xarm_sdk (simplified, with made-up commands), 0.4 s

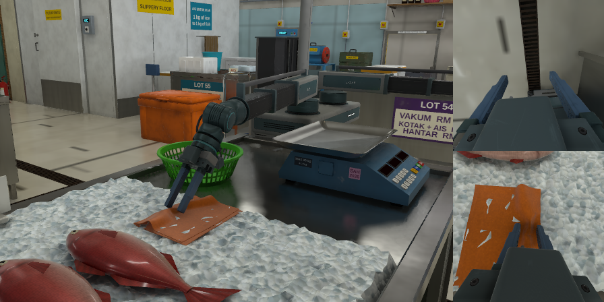R 187 -1114 807, -3 -65 -76, -100 5 0, 30. L 793 169 750, 0 0 -100, 0 -100 0, 80. Camera 776 -1746 1168, -56 79 -26, 81 58 1
right.set_servo_cartesian([187.5, -1114.5, 807.4, -179.9, -40.8, -92.6])
right.set_gripper_position(319)
left.set_servo_cartesian([792.6, 169.5, 750.4, -179.9, 0.1, 0.0])
left.set_gripper_position(850)

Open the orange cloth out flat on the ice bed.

right.set_servo_cartesian([188.7, -1113.7, 816.4, -180.0, -43.7, -92.6])
right.set_gripper_position(421)
left.set_servo_cartesian([792.7, 169.2, 750.3, -180.0, 0.1, 0.0])
